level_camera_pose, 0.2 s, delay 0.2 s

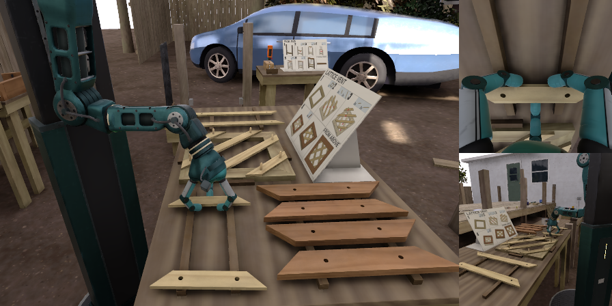R -59 461 615, 0 100 0, -88 0 48, 48, tips 0 -32 139, 27 16 138, -29 17 138. Base. Camera 1321, -1 45 90, 100 1 0
R485615404500600500412500548048t500500500i500500500m500500500 B500500500

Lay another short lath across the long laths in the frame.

R485609403500600500413500549033t500502500i498498499m505497498
